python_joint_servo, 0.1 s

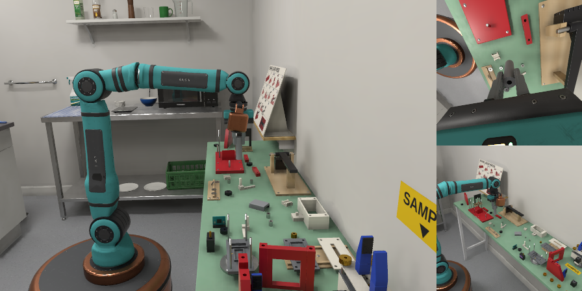R joints -7 -4 100 -1 85 87, 610 61 157, 0 -1 -100, 98 17 0, 22. Camera 761 -1204 490, -17 95 -26, 98 17 -3
arm.servo_j([-0.116, -0.078, 1.737, -0.012, 1.477, 1.513])
arm.gripper.move(0.022)

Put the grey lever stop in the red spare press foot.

arm.servo_j([-0.245, -0.116, 1.771, 0.001, 1.486, 1.632])
arm.gripper.move(0.000)
